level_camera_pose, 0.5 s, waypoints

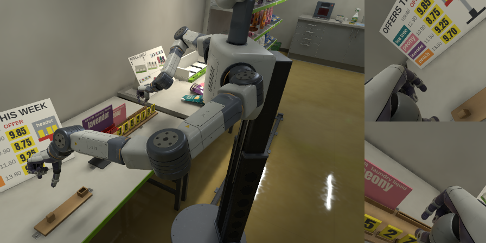R -177 673 1297, -17 98 12, -81 -21 55, 8, tips 15 30 124, 15 64 125, 7 43 74, -10 41 65, -21 39 59. L -401 639 626, -14 97 -22, 88 2 -47, 32, tips 15 -14 124, 15 -79 125, 6 -43 74, -10 -40 66, -21 -39 60. Base. Camera 831, 4 52 85, 100 -8 0
R456668574483598512419479555008t500500500i500500500m500500500r500500500l500500500 L400660406486597478588502453032t500500500i500500500m500500500r500500500l500500500 B500500500

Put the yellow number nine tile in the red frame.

R464685594480597514420476554008i501500500 Lm500500499
